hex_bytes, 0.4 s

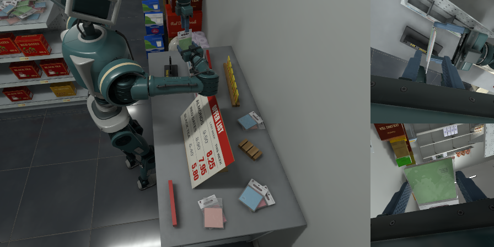R 3 762 1066, -38 9 92, -92 -1 -39, 82. L -1 661 1079, 3 100 -8, 39 -8 -92, 38. Base. Camera 993, 0 82 57, 100 0 0

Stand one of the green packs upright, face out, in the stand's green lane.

8037FE80580080080062580D80F930800800800A71800800800
